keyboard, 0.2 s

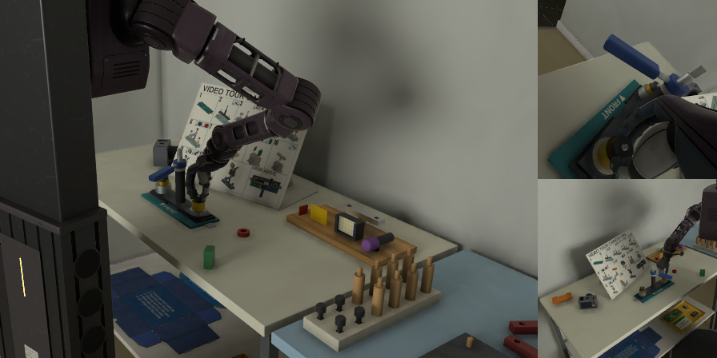R -161 571 1425, 0 100 -1, -71 0 70, 21, tips 12 22 104, 20 55 105, 5 56 105, -9 35 48, -18 35 43. Base. Camera 636, 1 34 94, 100 -3 0

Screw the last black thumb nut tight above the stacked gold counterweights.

> e1 x15 thumb 2 3 -1 index 0 -1 0 middle 0 -3 -1
